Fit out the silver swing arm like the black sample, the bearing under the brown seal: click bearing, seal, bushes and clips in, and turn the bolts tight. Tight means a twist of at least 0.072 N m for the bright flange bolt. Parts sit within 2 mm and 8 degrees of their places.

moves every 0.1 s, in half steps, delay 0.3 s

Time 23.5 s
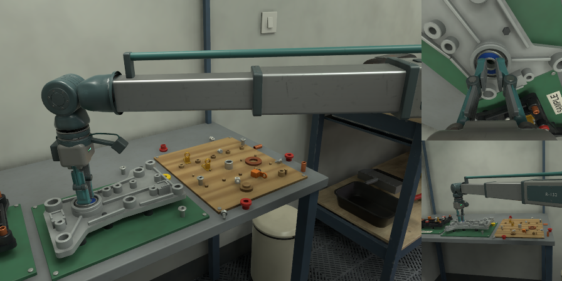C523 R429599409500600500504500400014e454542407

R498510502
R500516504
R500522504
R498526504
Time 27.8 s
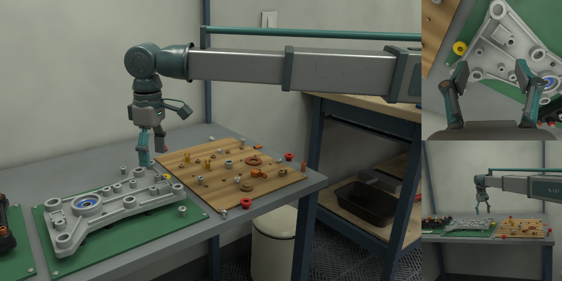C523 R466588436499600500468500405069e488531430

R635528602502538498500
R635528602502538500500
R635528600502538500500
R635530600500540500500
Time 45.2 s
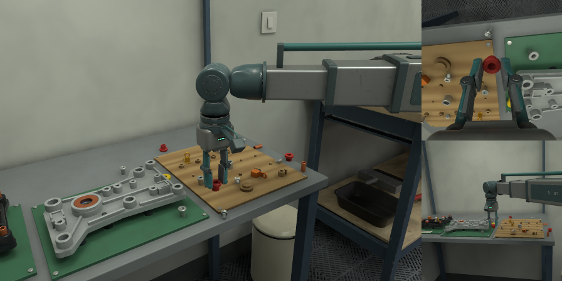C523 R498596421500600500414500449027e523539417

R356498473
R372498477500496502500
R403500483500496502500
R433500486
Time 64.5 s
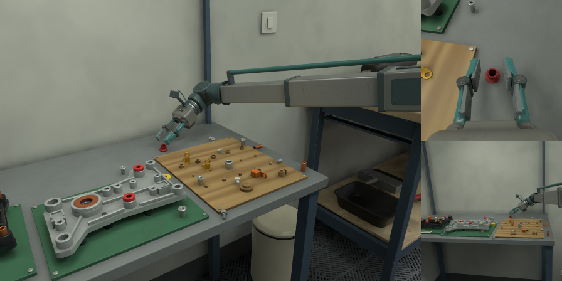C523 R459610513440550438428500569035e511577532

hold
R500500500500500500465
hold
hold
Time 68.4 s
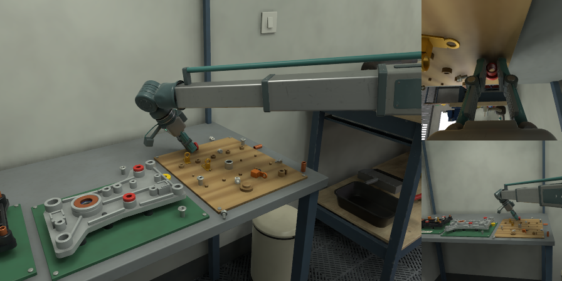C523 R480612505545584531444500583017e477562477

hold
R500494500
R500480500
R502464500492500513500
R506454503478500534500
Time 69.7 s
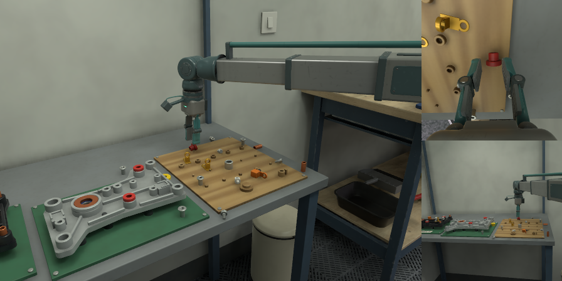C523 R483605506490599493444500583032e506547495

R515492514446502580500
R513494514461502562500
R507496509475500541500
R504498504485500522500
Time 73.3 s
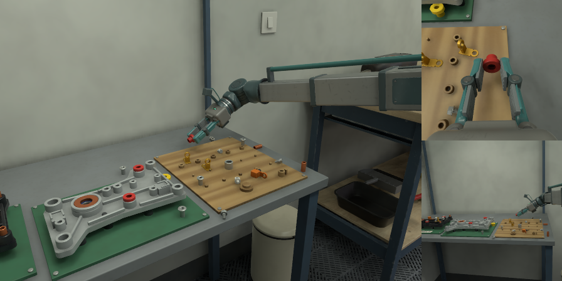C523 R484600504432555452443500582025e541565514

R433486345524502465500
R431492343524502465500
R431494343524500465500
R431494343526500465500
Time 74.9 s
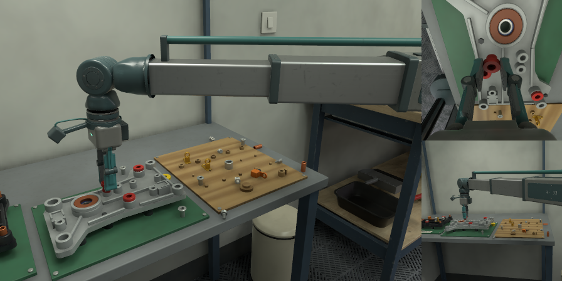C523 R441591407497600498444500583025e470535411

R459532405515500478500
R476536443508500485500
R489528475
hold
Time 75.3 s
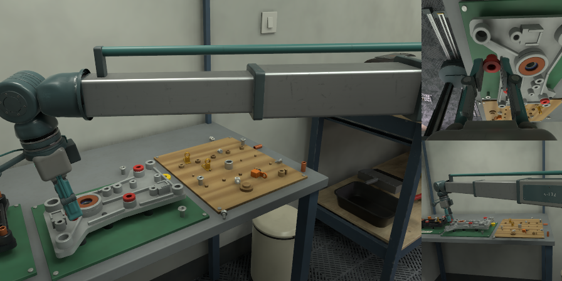C523 R430592384515598511444500583025e449536383

R498506496502500500500
hold
hold
hold
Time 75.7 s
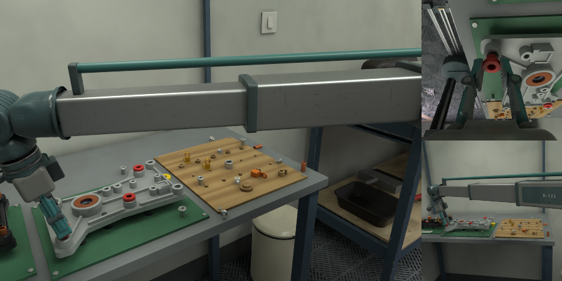C523 R428597379520597513444501583025e442541374

R498506502
R498512504
R498518504
R498520502
R500520502
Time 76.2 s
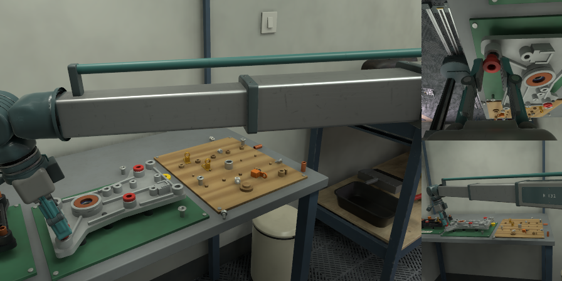C523 R428597379520597514444500583025e442542374

hold
hold
hold
R500500500500500498500
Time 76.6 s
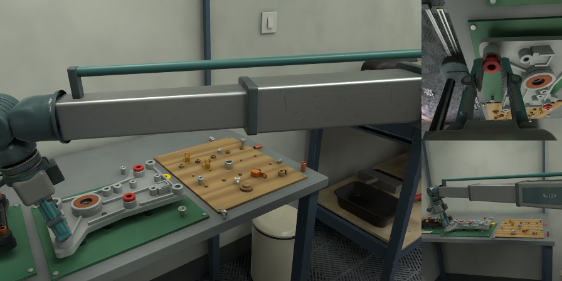C523 R428599379520597514444500583025e441543374

hold
hold
hold
R500500500500500500513
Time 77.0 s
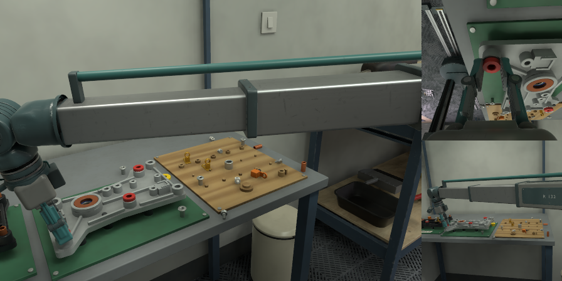C523 R428600379520597514444500583025e441544374

hold
hold
hold
hold
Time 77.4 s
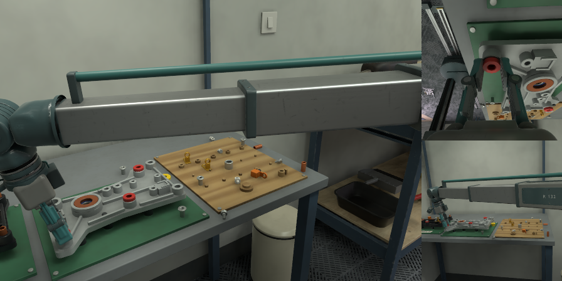C523 R428600379520597514444500583027e441544374

hold
R500494500
R500484500
R502476500495500509500
R502474500485500524500
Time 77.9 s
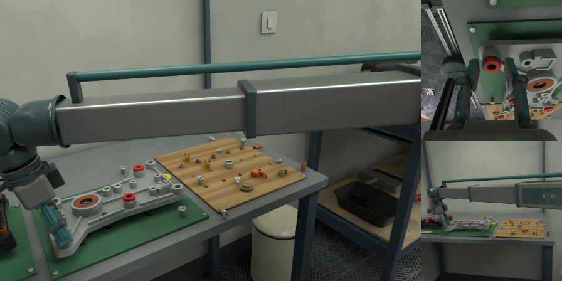C523 R428600379520597514444500583038e441544374

R504480502478500534476
R502486502476500533500
R502492502483500524500
R500498502490500515500
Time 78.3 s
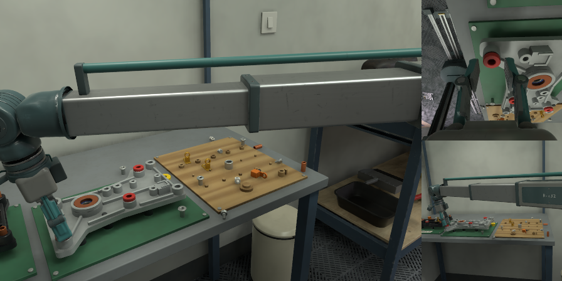C523 R428597379511599508444500583038e447540377

R500504500
R500516500
R500524500
R500532500
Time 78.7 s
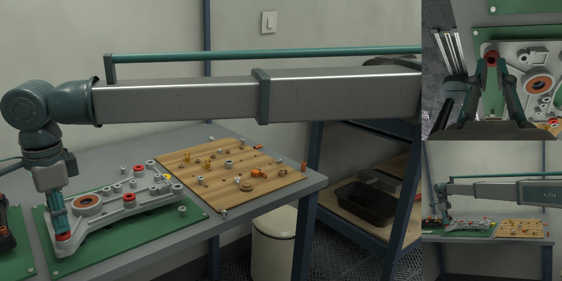C523 R428596380500600500444500583014e453539381

R500532500
R500534500
R500538500
hold
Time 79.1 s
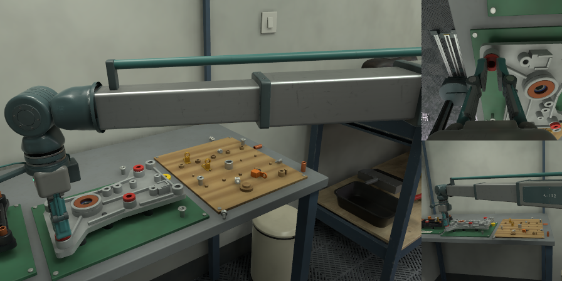C523 R428598380499600500444499583014e453541382

hold
R500522500
R500502500500500496525
R503462506
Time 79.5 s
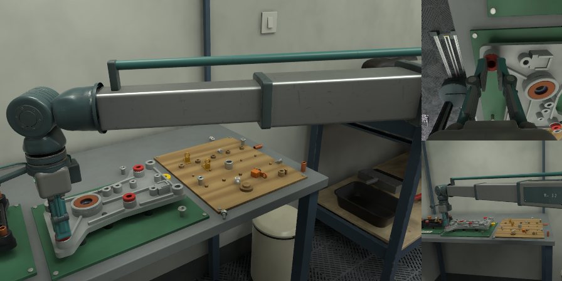C523 R428599380498600500444499583015e453542382

R512422521
R532400558
R553412597
R568456627
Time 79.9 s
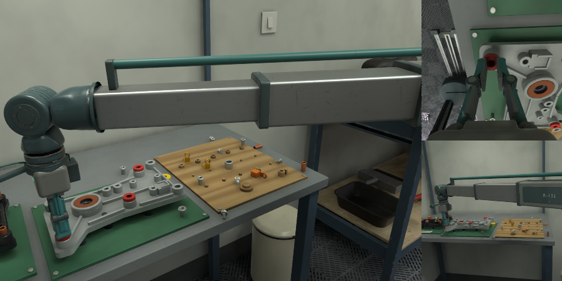C523 R428597380500600500444500583018e453541382

R576492644
R582516648
R581528650
R581532652
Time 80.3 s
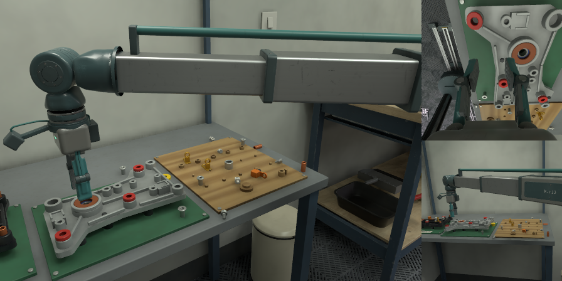C523 R437584395500600500444500583040e460529393

R581534652
R581534652
R579534650
R576536642
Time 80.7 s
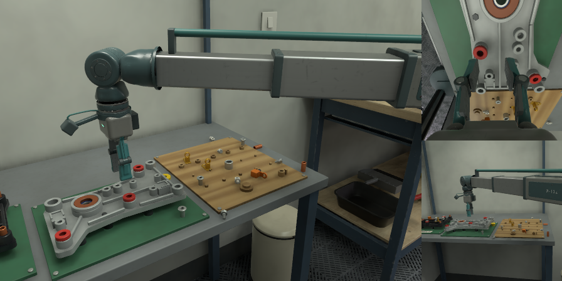C523 R450588420500600500444500583040e473531415

R568538627
R552538594
R535534562
R518524532
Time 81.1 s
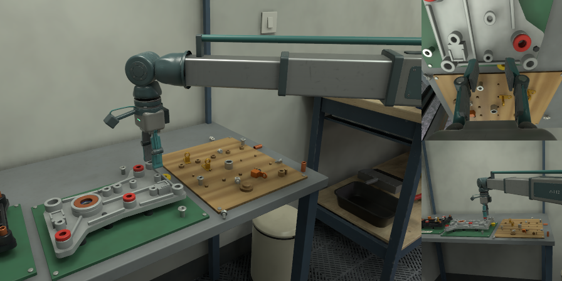C523 R465595446500600500444500583040e489538441

hold
hold
R500500502
hold
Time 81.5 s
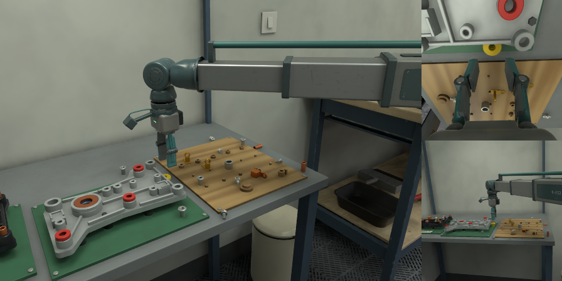C523 R469599454500600500444500583040e493542447

hold
R500514500500502500511
R500532500
R500552500
R500562500
R500552498
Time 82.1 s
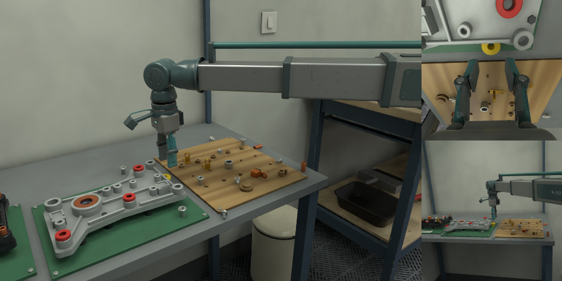C523 R469600455500600500444500583040e493542447

R500536500
hold
R500508500
hold
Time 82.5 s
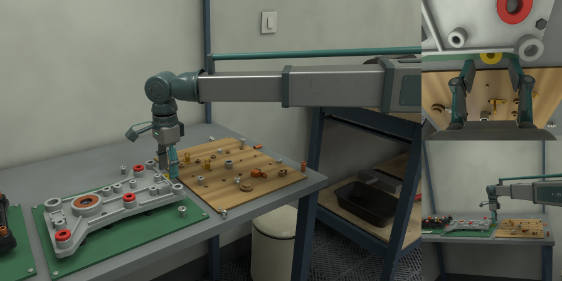C523 R469608455500600500445500583051e493550447

R500500500500500500460
R500500500500500500460
R500500500500500500460
R500500500500500500460
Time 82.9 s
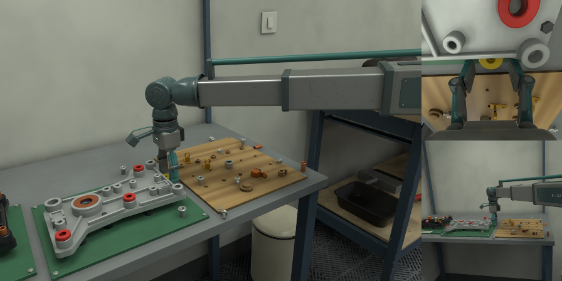C523 R469611455500600500445500583051e493552447

R500500500500500500460
hold
hold
hold
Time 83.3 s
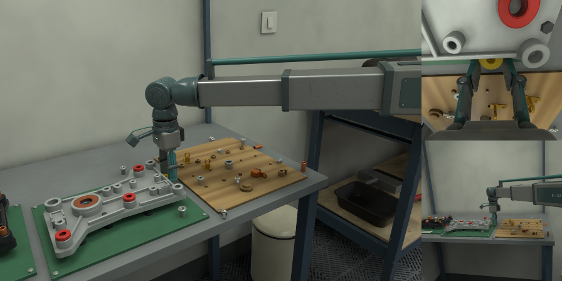C523 R469611455500600500445500583031e493552447

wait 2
R508500503
R517498506
R525498509
R527496509
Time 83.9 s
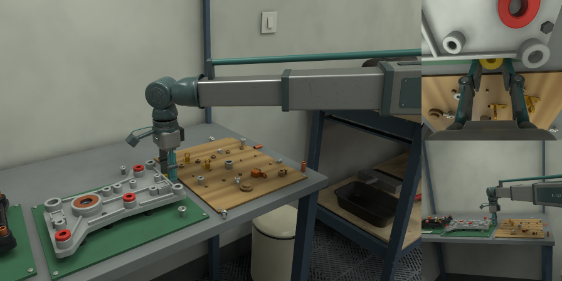C523 R469611455500600500445500583030e493552447

R519488506
R514474502
R519450490
R535432480
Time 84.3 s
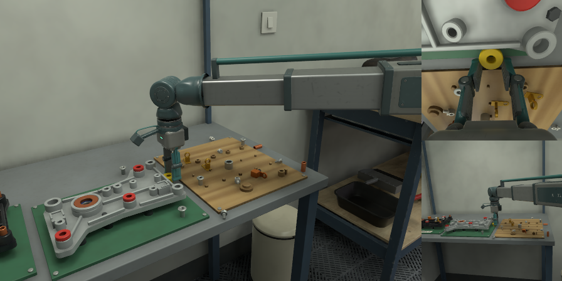C523 R473610456500600500445500583030e497551449

R565430459
R593440444
R615464431
R621488427
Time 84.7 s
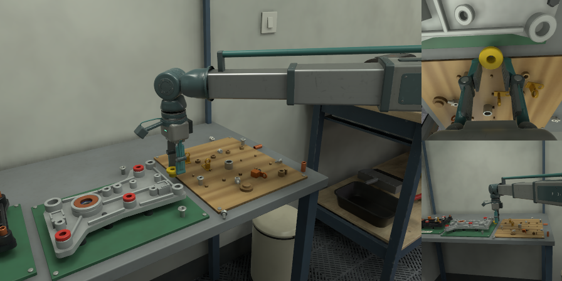C523 R476604455500600500445500583030e500546447

R608526434
R585558447
R550574469
R524572487
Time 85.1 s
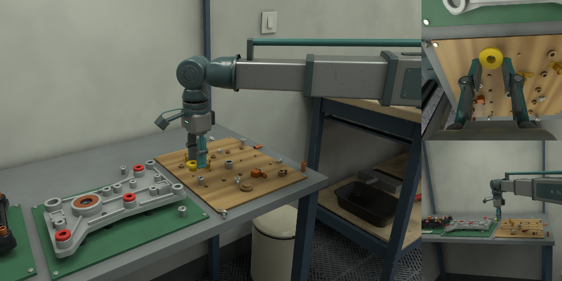C523 R492596445500600500445500583030e516539438

R507552495
R502534498
R500516500
R500508500
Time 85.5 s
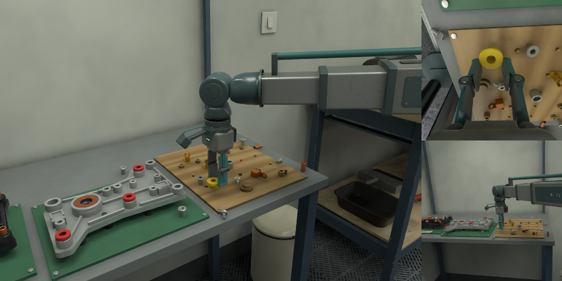C523 R503608438500600500445500583030e527550432

hold
hold
hold
R500500500500500500517
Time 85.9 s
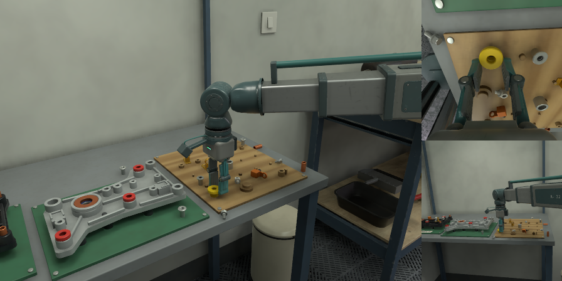C523 R503611438500600500445500583030e527551432

hold
hold
hold
hold
hold
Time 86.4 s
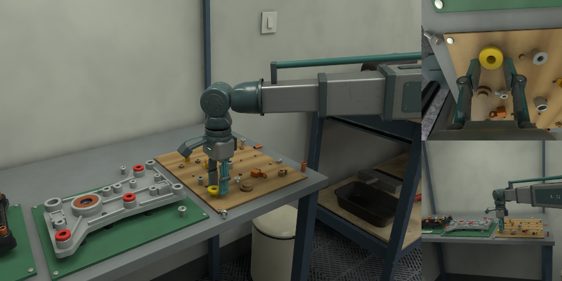C523 R503611438500600500445500583040e527551432

R498492500
R496478498
R493468495500500500503
R485462488
R483468488
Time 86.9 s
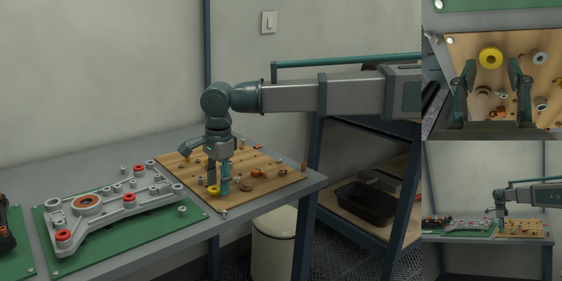C523 R503610438500600500445500583048e527551432

R487480490
hold
hold
hold
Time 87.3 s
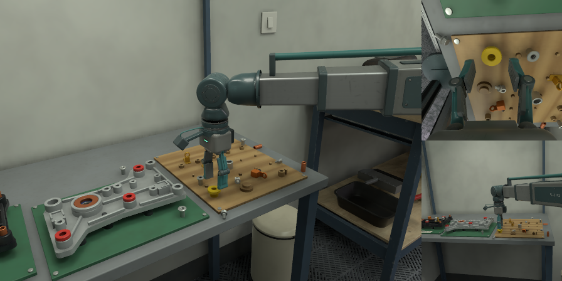C523 R501604436500600500445500583051e525546430

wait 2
R500508500500496500500
R500518500500494500500
R500528500500492500500
R500534500500494500500
R500528500
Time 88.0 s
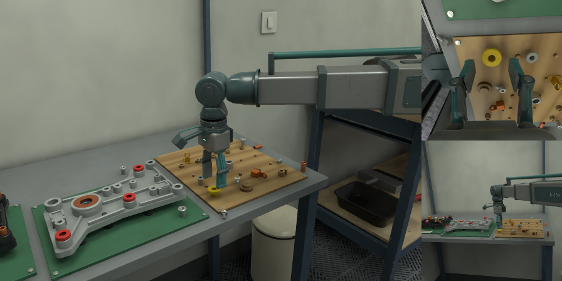C523 R500604436500600500444500583051e525546430

R500518500
hold
hold
hold
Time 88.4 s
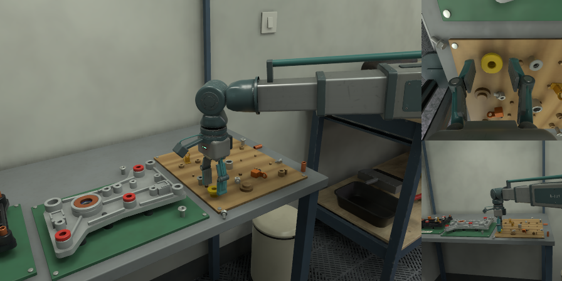C523 R500610436500600500441500581051e525550430

R500500500500500500460
R500500500500500500460
R500500500500500500460
R500500500500500500460
R500500500500500500468
